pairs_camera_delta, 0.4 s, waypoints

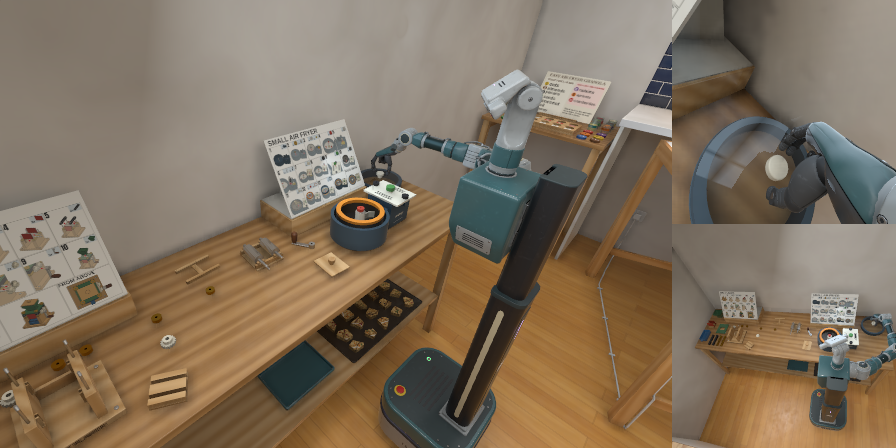R 221 -261 1735, -5 83 56, -82 -35 45, 54, tips 15 12 124, 24 81 125, 7 82 126, -10 40 66, -22 39 60. Base. Camera 815, 5 -83 -55

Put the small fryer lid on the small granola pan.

position x=-1 y=+16 z=+11 rotation rx=+0.0 ry=-0.2 rz=+0.3 grip=-1 thumb thumb_x=+0 thumb_y=+0 thumb_z=+0 index index_x=+0 index_y=+0 index_z=+0 ring ring_x=+0 ring_y=+0 ring_z=+0 little little_x=+0 little_y=+0 little_z=+0 | base forward=+0 left=+0 turn_left=+0.0
